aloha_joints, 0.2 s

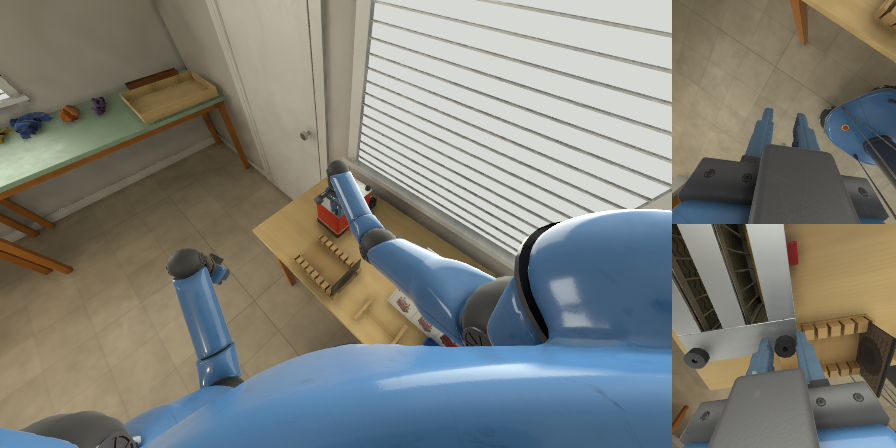R joints -3 38 55 0 -94 63, 652 -185 199, 0 0 -100, -86 -51 0, 31. L joints 8 0 117 0 -100 -48, 479 274 239, 29 4 -95, -60 -77 -22, 28. Torso joints 838. Base. Camera 99 -20 952, 54 -15 -83, -27 -96 0
[0.147, 0.001, 2.047, 0.001, -1.746, -0.833, 0.29, -0.054, 0.668, 0.963, -0.001, -1.633, 1.094, 0.33, 0.838, 0.000, 0.000, 0.000]

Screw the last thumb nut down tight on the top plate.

[0.147, 0.001, 2.047, 0.001, -1.746, -0.833, 0.29, -0.054, 0.669, 0.960, -0.002, -1.630, 0.623, 0.33, 0.838, 0.000, 0.000, 0.000]
